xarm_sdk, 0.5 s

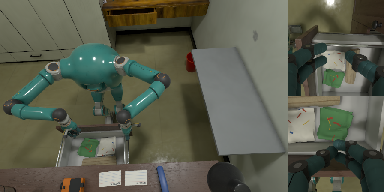R 482 -108 824, 13 0 -99, 2 -100 1, 0, tips 0 -6 145, 12 4 146, -12 4 146. L 516 248 875, 1 -1 -100, 100 -3 1, 28, tips 0 23 145, 12 -22 146, -12 -22 147. Base. Camera 858 371 1840, -53 -1 -85, 5 100 -5
right.set_servo_cartesian([481.9, -107.7, 823.9, 179.7, -7.3, 1.0])
right.set_gripper_position(0)
right.move_thumb(0.0, -6.2, 145.2)
right.move_index(11.5, 4.4, 146.2)
right.move_middle(-11.5, 4.5, 146.3)
left.set_servo_cartesian([516.4, 248.4, 875.4, 179.6, 0.8, 88.3])
left.set_gripper_position(187)
left.move_thumb(0.0, 22.8, 145.3)
left.move_index(11.5, -22.1, 146.5)
left.move_middle(-11.5, -21.8, 146.5)
base.move(0.0, 0.0, 0.0)

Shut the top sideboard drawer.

right.set_servo_cartesian([433.5, -89.6, 823.4, 179.8, -11.5, 2.1])
right.move_thumb(0.0, -3.5, 144.2)
right.move_index(11.5, 0.8, 145.6)
right.move_middle(-11.5, 0.5, 145.5)
left.set_servo_cartesian([516.3, 248.3, 875.7, 179.6, 0.8, 88.3])
left.set_gripper_position(189)
left.move_thumb(0.0, 22.7, 145.3)
left.move_index(11.5, -22.9, 146.5)
left.move_middle(-11.5, -21.7, 146.6)
base.move(0.2, 0.1, 0.0)
